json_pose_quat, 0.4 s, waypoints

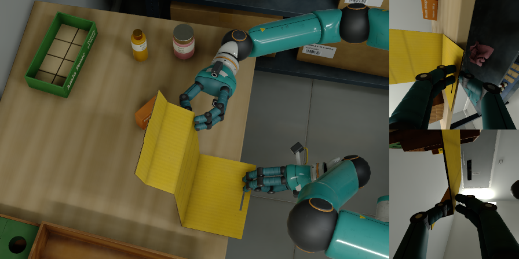R 650 -27 1015, 24 95 20, -97 23 10, 4, tips 0 -11 145, 12 10 146, -12 10 147. L 516 24 827, 92 15 -36, -36 -6 -93, 0, tips 0 12 144, 12 -3 145, -12 -3 145. Base. Camera 551 533 2180, 7 -42 -91, -98 -17 0
{"right": {"position": [0.650, -0.027, 1.015], "rotation": [0.587, -0.362, 0.520, 0.505], "gripper": 0.004, "thumb": [0.000, -0.011, 0.145], "index": [0.012, 0.010, 0.146], "middle": [-0.012, 0.010, 0.147]}, "left": {"position": [0.516, 0.024, 0.827], "rotation": [0.430, -0.628, 0.535, -0.367], "gripper": 0.000, "thumb": [0.000, 0.012, 0.144], "index": [0.012, -0.003, 0.145], "middle": [-0.012, -0.003, 0.145]}, "base": [0.000, 0.000, 0.000]}

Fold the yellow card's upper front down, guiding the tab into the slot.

{"right": {"position": [0.643, -0.026, 1.015], "rotation": [0.591, -0.376, 0.506, 0.503], "gripper": 0.000, "thumb": [0.000, 0.004, 0.139], "index": [0.012, -0.001, 0.142], "middle": [-0.012, -0.002, 0.143]}, "left": {"position": [0.515, 0.024, 0.824], "rotation": [0.424, -0.631, 0.539, -0.361], "thumb": [0.000, -0.020, 0.121], "index": [0.012, 0.016, 0.136], "middle": [-0.012, 0.014, 0.136]}}
